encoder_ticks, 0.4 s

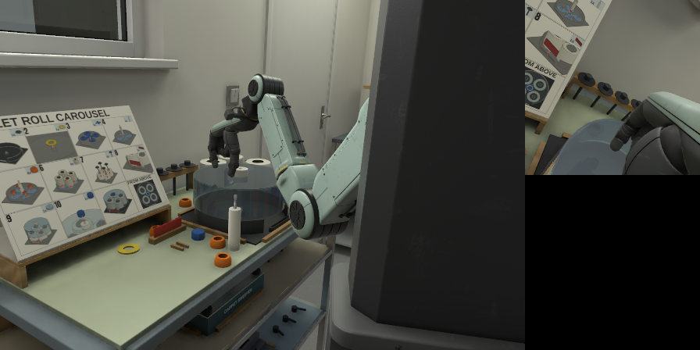R joints -35 34 101 11 -95 -11, 587 420 1055, 5 6 -100, 64 77 8, 36, tips 20 18 149, 20 93 150, 8 52 90, -14 48 80. Torso joints 657. Base. Camera -466 151 1342, 95 14 -27, 16 -99 5
1655,2437,3202,2169,965,1927,36,20,18,149,20,93,150,8,52,90,-14,48,80,657,0,0,2048

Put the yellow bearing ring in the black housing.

1735,2531,3050,2255,946,1794,35,20,18,149,20,93,150,8,52,90,-14,48,80,657,0,0,2048
